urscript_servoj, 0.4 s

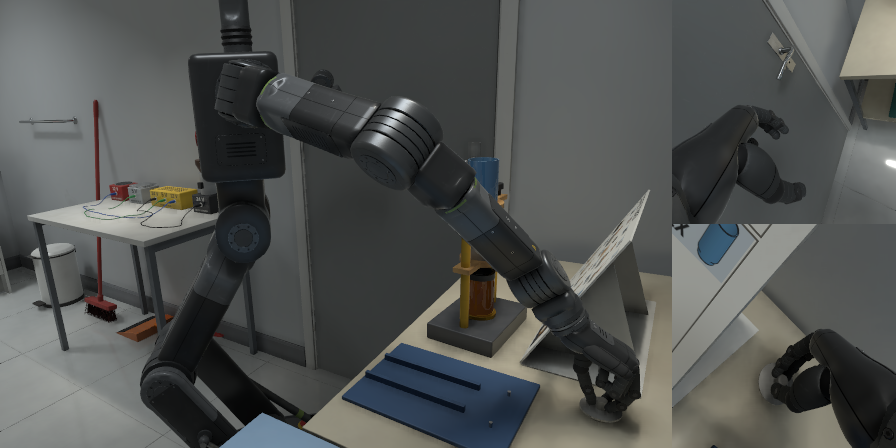R joints 72 53 -123 61 46 -24 88, 519 -515 25, 0 1 -100, 85 -52 0, 6, tips 16 35 124, 24 54 125, 6 58 126, -10 43 56, -22 41 51. L joints -20 63 44 132 66 -89 26, 325 426 344, 0 0 -100, -100 -10 0, 70, tips 15 -4 124, 24 -89 126, 6 -90 126, -10 -40 66, -22 -39 59. Torso joints 380. Base. Camera 41 -1089 503, 12 96 -27, 99 -14 -5
servoj([1.2589, 0.9229, -2.1428, 1.0660, 0.7999, -0.4152, 1.5353]) # right
rq_move(239) # right
set_thumb([0.016, 0.035, 0.124]) # right
set_index([0.024, 0.054, 0.125]) # right
set_middle([0.006, 0.058, 0.126]) # right
set_ring([-0.010, 0.043, 0.056]) # right
set_little([-0.022, 0.041, 0.051]) # right
servoj([-0.3497, 1.1039, 0.7740, 2.2978, 1.1507, -1.5578, 0.4488]) # left
rq_move(68) # left
set_thumb([0.015, -0.004, 0.124]) # left
set_index([0.024, -0.089, 0.126]) # left
set_middle([0.006, -0.090, 0.126]) # left
set_ring([-0.010, -0.040, 0.066]) # left
set_little([-0.022, -0.039, 0.059]) # left
set_torso([0.380])
set_base([0.000, 0.000, 0.0000])

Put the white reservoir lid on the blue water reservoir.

servoj([1.4246, 1.0469, -2.1408, 1.2603, 0.8685, -0.5355, 1.3994]) # right
rq_move(255) # right
set_thumb([0.016, 0.049, 0.119]) # right
set_index([0.022, 0.049, 0.123]) # right
set_middle([0.006, 0.049, 0.122]) # right
set_ring([-0.011, 0.043, 0.056]) # right
set_little([-0.021, 0.041, 0.052]) # right
set_ring([-0.010, -0.040, 0.065]) # left
set_little([-0.021, -0.039, 0.059]) # left
set_base([0.000, 0.000, -0.0003])
